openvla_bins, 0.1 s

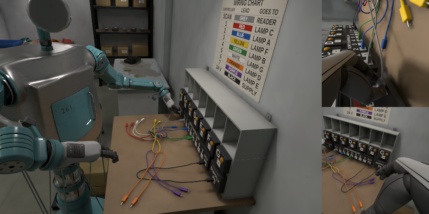R -193 151 561, -8 52 85, 97 -16 19, 96, tips 15 -12 123, 21 106 124, 4 106 125. L 114 32 1329, 67 61 43, -16 -45 88, 3, tips 17 -34 124, 16 -60 126, 7 -45 63. Base. Camera 692, 3 -89 -46

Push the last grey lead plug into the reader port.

128 128 128 128 128 128 255 128 128 128 128 128 128 128 128 128 128 128 128 128 128 128 0 128 128 128 128 128 128 128 128 128 128 128 128
